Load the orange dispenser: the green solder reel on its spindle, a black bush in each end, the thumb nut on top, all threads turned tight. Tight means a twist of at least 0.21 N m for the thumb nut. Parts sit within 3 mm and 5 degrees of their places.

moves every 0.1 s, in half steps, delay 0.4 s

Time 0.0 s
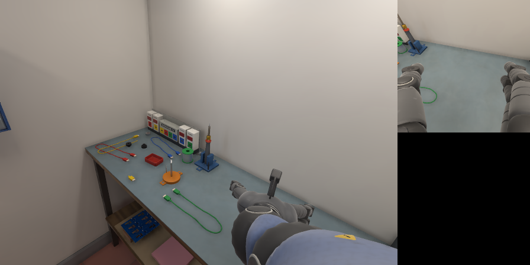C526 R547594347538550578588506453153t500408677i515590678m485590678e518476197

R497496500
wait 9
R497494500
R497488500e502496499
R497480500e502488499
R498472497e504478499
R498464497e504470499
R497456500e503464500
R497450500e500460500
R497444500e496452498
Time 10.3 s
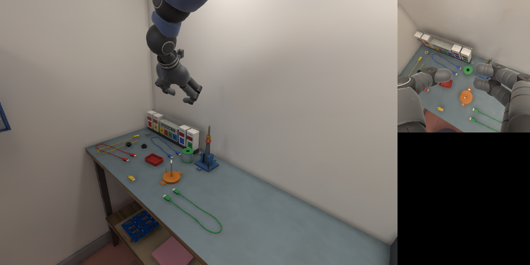C526 R484556437513575565593514465038t500469659i515529660m485529660e542442310

R491504505
R491504505498502501500
R489506506
R485512509498502501500
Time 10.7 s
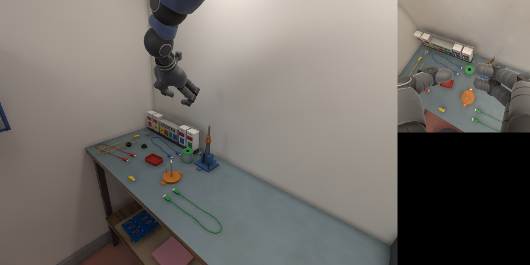C526 R483558439513576564592514464038t500469659i515529660m485529660e540439315

R468536525494504502500
R452558542492506503500
R437574556492506503500
R433580560491508505500
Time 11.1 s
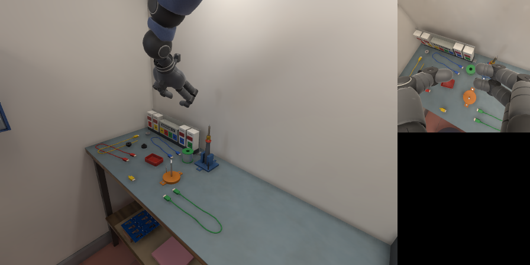C526 R481561441514577563592514463038t500469659i515529660m485529660e538435322

R431582561489510506500
R431584561488510507500
R436576555486508508500
R446564547483506508500
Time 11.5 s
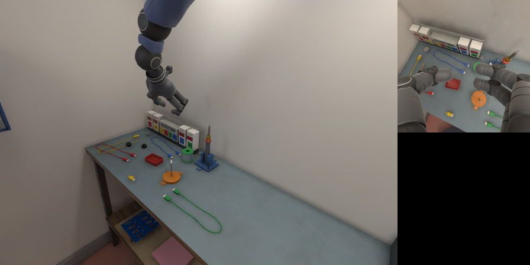C526 R469576452515581557589514457038t500469659i515529660m485529660e523429357

R455554543482506509500
R455552543479506509500
R453552541477506510500
R453550544476506508500
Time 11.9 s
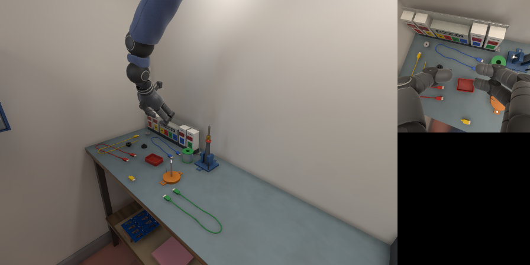C526 R457594464514587547585513450038t500469659i515529660m485529660e505434385

R456558544472506509500
R452562552467508510500
R446574557461510505500
R428598571451512502500
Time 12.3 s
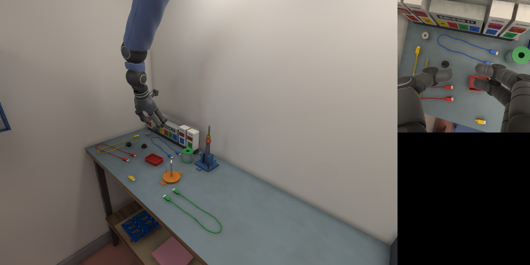C526 R447607473509594532582511444038t500469659i515529660m485529660e486435401

R415628583442514500500
R413644590440514498500
R425658589438510492500
R432662585
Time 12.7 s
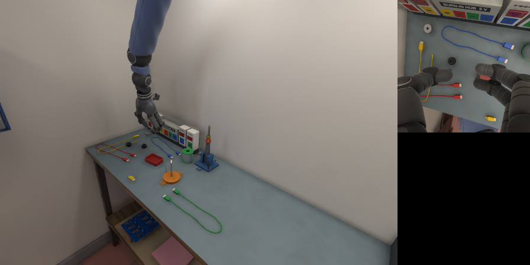C526 R444610476499596526580517443038t500469659i515529660m485529660e485438402

hold
hold
hold
hold
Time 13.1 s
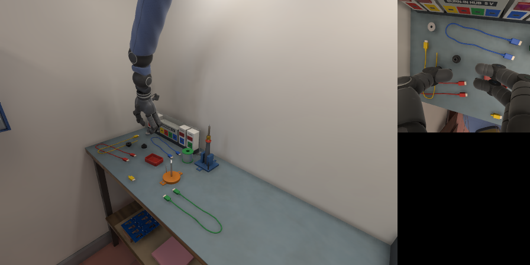C526 R441610477495596526578520441038t500469659i515529660m485529660e485438402

hold
hold
R499496498500500500500
hold
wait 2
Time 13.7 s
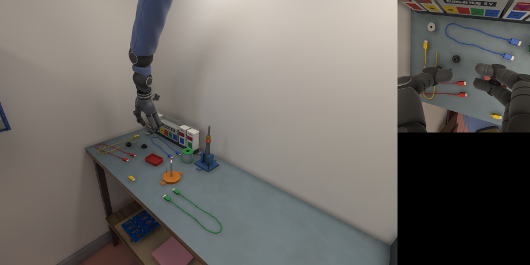C526 R442609477495596526578520441038t500469659i515529660m485529660e485438401

hold
R510476474e530496477
R521458456e564496448
R519466462e553504457
Re520510487
hold
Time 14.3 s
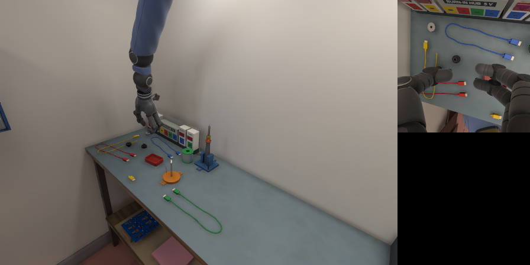C526 R443608475495596526578520441038t500469659i515529660m485529660e488437399

hold
hold
hold
R499492496
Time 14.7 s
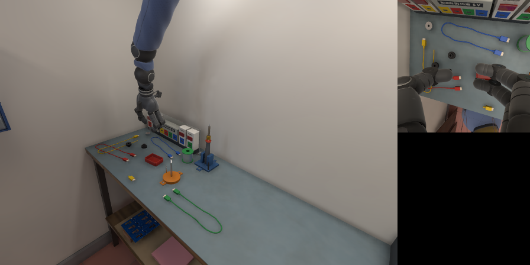C526 R445604471494596526578520441038t500469659i515529660m485529660e494437394

R498492494
hold
R498496497
hold
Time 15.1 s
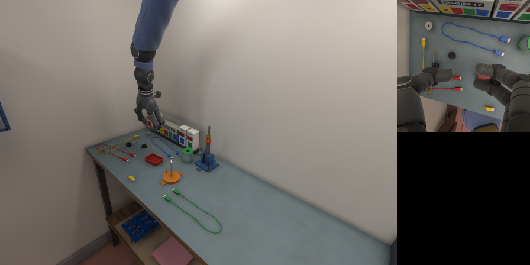C526 R445604471495596526578520441038t500469659i515529660m485529660e495436394

hold
hold
R502496496 B500500501
R508496494500502500500 B500500503
R512496493 B499500505
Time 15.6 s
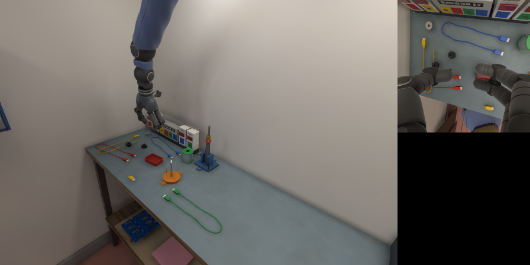C526 R445603471495596526578520441038t500469659i515529660m485529660e495436393

R517498489500504500500 B499500507
R523498487 B499500509
R529496485500504500500 B499500511
R532496483500506500500 B498500513
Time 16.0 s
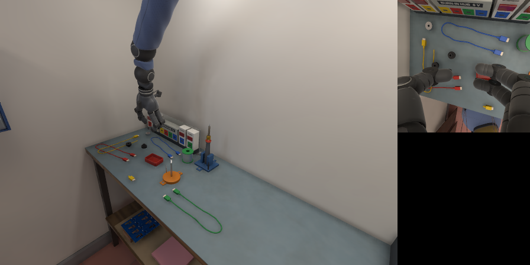C526 R445603471495596526578520441038t500469659i515529660m485529660e495436393

R537496479502506499500 B498500515
R543496477502506499500 B498500516
R547496479500508500500 B498500517
R550498476499508498500e537510469 B497500519
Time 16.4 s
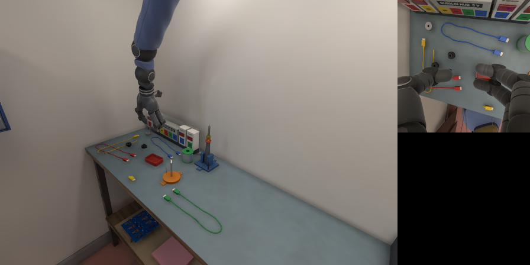C526 R445603470494596526578520441038t500469659i515529660m485529660e495436394

R555498473499508498500e539512465 B497500520
R558496470500510500500 B497500521
R558496470500510500500 B497500522
R560496469500510500500 B497500523
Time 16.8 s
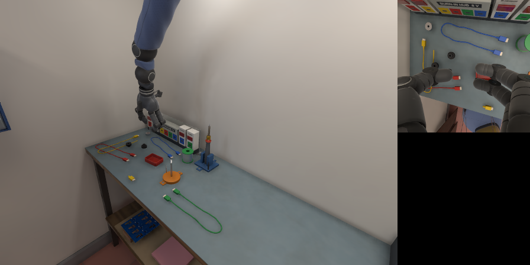C526 R446603470495596526578520441038t500469659i515529660m485529660e497436394

R562498469499510498500 B497500524
R565496470500510497500 B497500524
R565498467500510497500 B497500524
R565496467500510500500 B497501525
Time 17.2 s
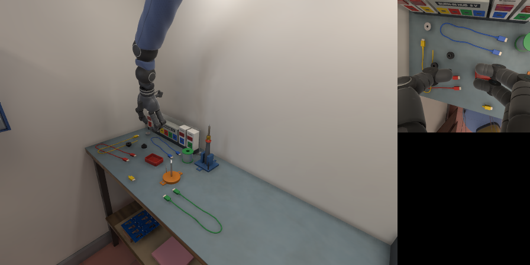C526 R447603470494596526578521441038t500469659i515529660m485529660e498436393

R565496467500510500500 B497501525
R564496468500510500500 B497500524
R561498468500510500500e549518452 B497500524
R562498469500510500500e547518453 B497500523
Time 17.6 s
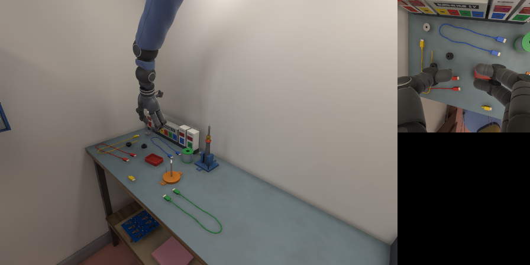C526 R447603470495596526578520441038t500469659i515529660m485529660e499437394

R561496471499510498500e543516454 B497500522
R558496470499508498500e540514457 B497500522
R552496472502508499500 B497500521
R550496474502508499500 B497500519
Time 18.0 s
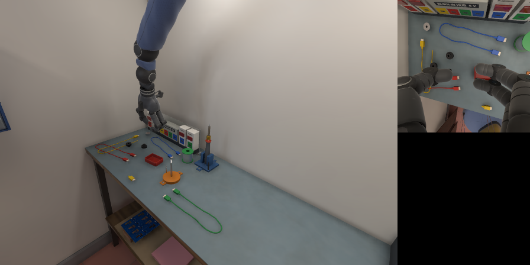C526 R447603470494596526578521440038t500469659i515529660m485529660e502439392

R548498473499508498500 B498500518
R543496477499508498500 B498500517
R538496481500506500500 B498500515
R534496481500506500500 B498500513
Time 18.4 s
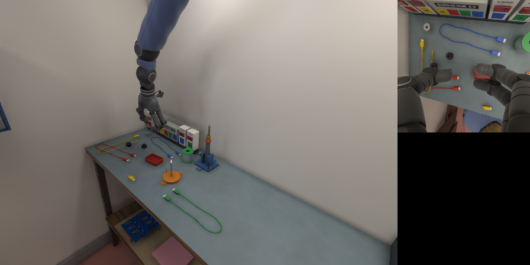C526 R447603469495596526578521440038t500469659i515529660m485529660e504441390

R529496482 B499500511
R525498486502504499500 B499500510
R520498490 B499500508
R514496492499502498500 B499500506
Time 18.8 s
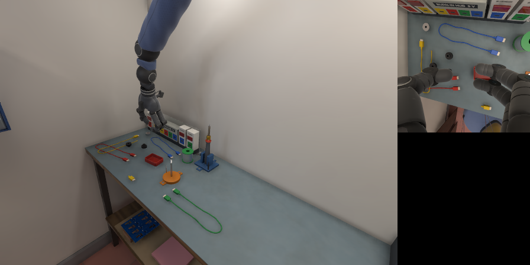C526 R447603469495596526577521440038t500469659i515529660m485529660e506443389

R509496493499502498500 B499500503
hold
hold
hold
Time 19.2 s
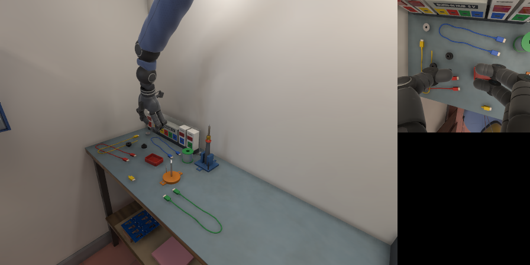C526 R447603470495596526578520441038t500469659i515529660m485529660e506444389

hold
hold
hold
Re503510498
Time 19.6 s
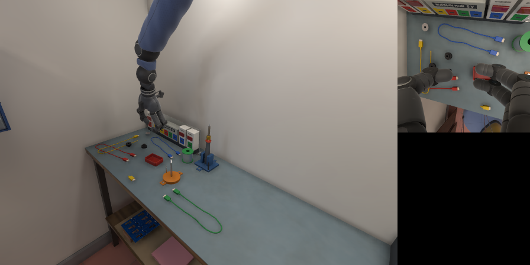C526 R448604469495596526578520440038t500469659i515529660m485529660e506444389

Re504512495
hold
R500494497e504512495
R500494497e504514492
Re504516492
Re502516493
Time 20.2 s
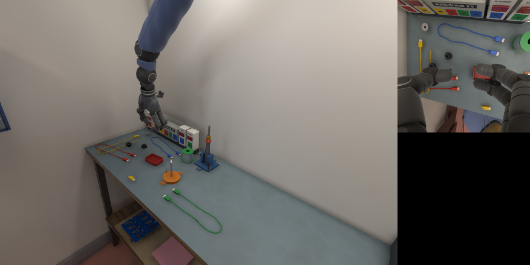C526 R448604469495596526578520440038t500469659i515529660m485529660e506445388

Re504516492
Re503520490
Re501518489
Re501520489
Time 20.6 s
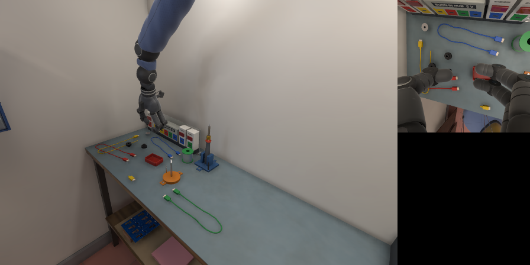C526 R448603469495596526578520440038t500469659i515529660m485529660e507447386

Re501518489
Re501520489
Re501520489
R498496497e501520489
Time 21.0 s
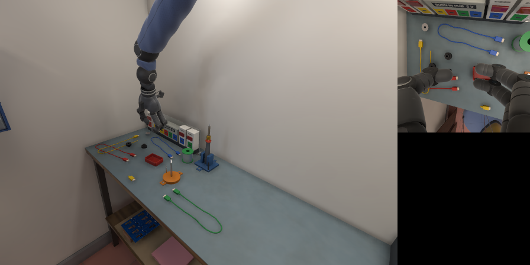C526 R448603469495596526578520440038t500469659i515529660m485529660e508450383

Re500520487
Re500522487
Re500522487
Re499520488
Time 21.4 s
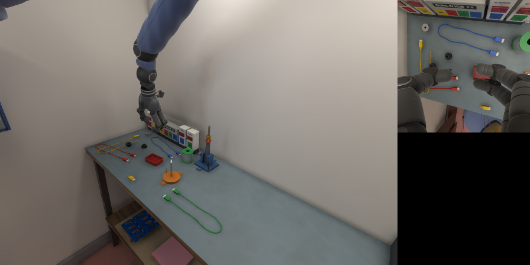C526 R448603469495596526578520440038t500469659i515529660m485529660e508453380

R499496498e499520488
Re499520488
Re499520488
Re497522487
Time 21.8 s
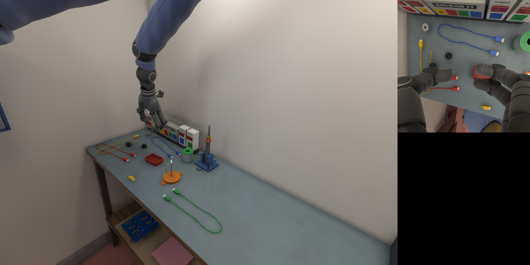C526 R448603469495596526578520440038t500469659i515529660m485529660e507457377

Re497524487
Re497524487
Re497522487
Re497522487
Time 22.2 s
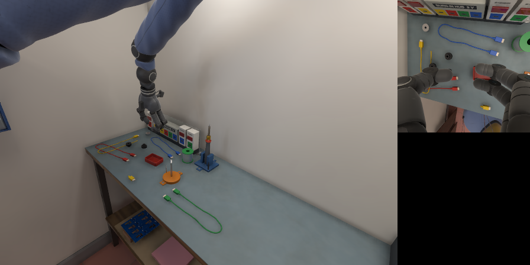C526 R448603469495596526578520440038t500469659i515529660m485529660e507460373

Re497524487
Re497524487
Re497524487
Re497524487
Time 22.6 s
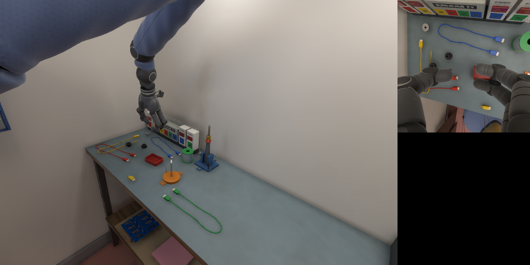C526 R448603469495596526578520440038t500469659i515529660m485529660e506463370

Re497524487
Re497524487
Re497524487
Re497526487
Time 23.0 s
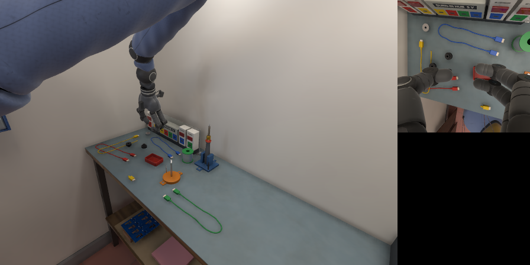C526 R448603469495596526578520440038t500469659i515529660m485529660e505467366

Re496526488
Re496526488
Re496526488
Re496524488
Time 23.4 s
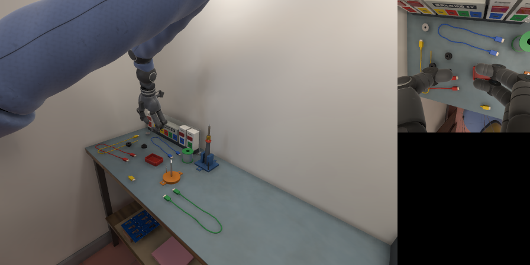C526 R448603469495596526578520440038t500469659i515529660m485529660e503471363

Re495522491
Re498520494
Re499518496
R498498497e500516497
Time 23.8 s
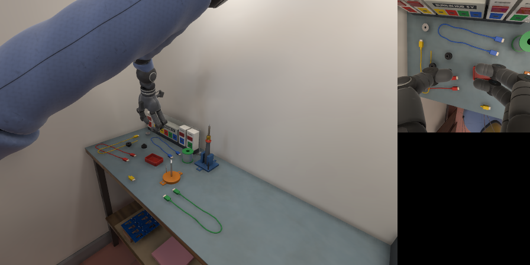C526 R448603469496596526578520440038t500469659i515529660m485529660e502475359

Re500516497
hold
Re502514499
hold
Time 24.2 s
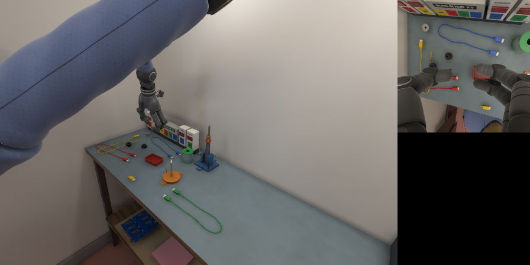C526 R448603469496596526578520440038t500469659i515529660m485529660e501478357

hold
Re501508502
hold
hold
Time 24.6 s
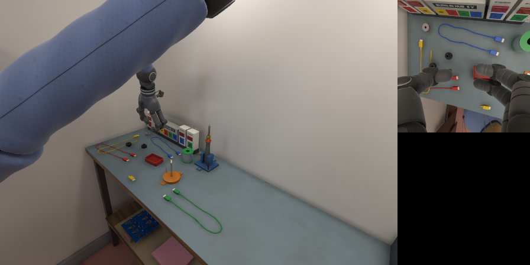C526 R448604469495596526578520440038t500469659i515529660m485529660e501479357

hold
hold
R489512509496500501500
R479524522492502499500
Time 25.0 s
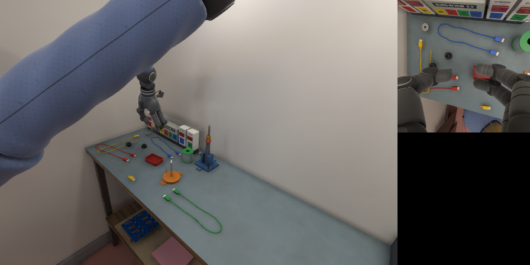C526 R448603469496596526578520440038t500469659i515529660m485529660e500480356

R473534531489502496500e482528578
R470536533491500495500e481536580
R470540533491502495500e464522581
R467538536491502495500
R465538537489502496500
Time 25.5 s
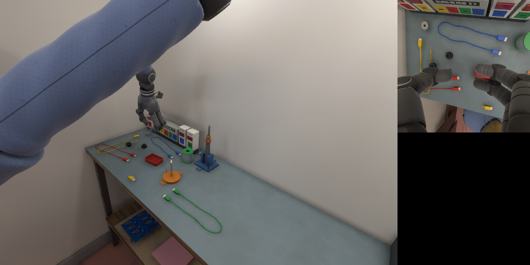C526 R445607472497598522577516439038t500469659i515529660m485529660e497481366

R465540537488500497500
R470546536484500499500
R473550531482500503500
R482544519488500504500
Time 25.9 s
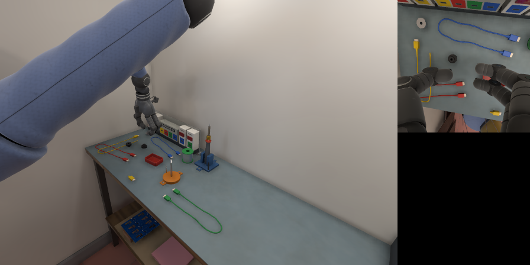C526 R439616480501599514577508437038t500469659i515529660m485529660e486483384

R493530508
R497510500
R499500496500500500500
R498496497
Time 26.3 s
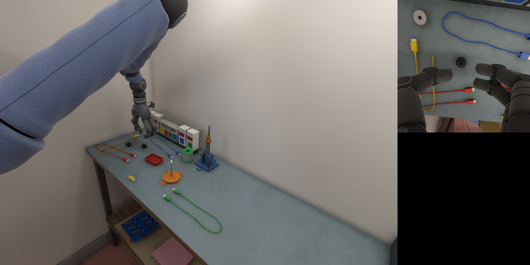C526 R433627487501600501577500436038t500469659i515529660m485529660e474486399

hold
hold
hold
hold
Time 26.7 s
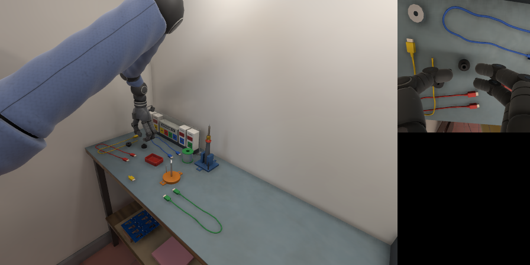C526 R432630488500600500577500436038t500469659i515529660m485529660e473487400

hold
hold
R498516497
R498538494
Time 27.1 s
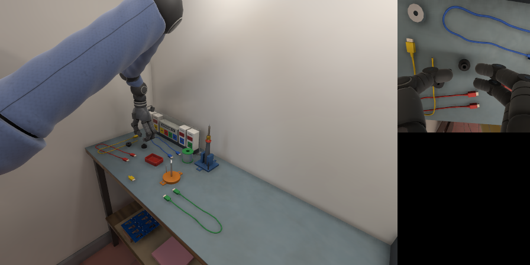C526 R432630488500600500577500436038t500469659i515529660m485529660e473487400

R498552491
R498550491
R498542494
R499530498
R499516498
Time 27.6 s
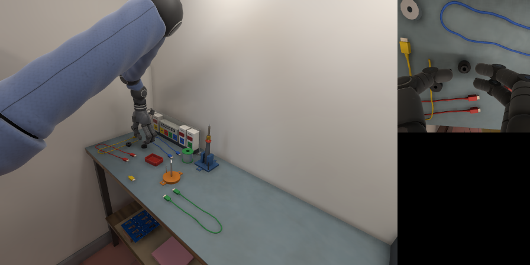C526 R432637487500600500577500436038t500469659i515529660m485529660e473491403

hold
R500506497
hold
Rt500503501i500497501m500497501
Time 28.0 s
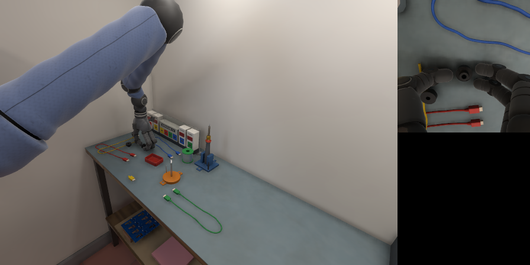C526 R432644487500600500577500436037t500470658i515529660m485529659e473494405

R500502497t500504501i500496501m500496501
R500500497
R500500497t500503500i500495500m500496500
R500498497t500503500i500495500m500495500
Ri500495500
Rt500503500i500495500m500496500
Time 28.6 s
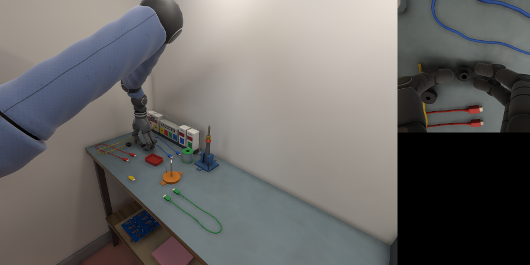C526 R432644487500600500577500436033t500472659i515527660m485527660e473494405

R499496496t500503500i500495500m500496500
Rt500499500i500501500m500496500
Ri500501500m500496500
R500498497m500496501
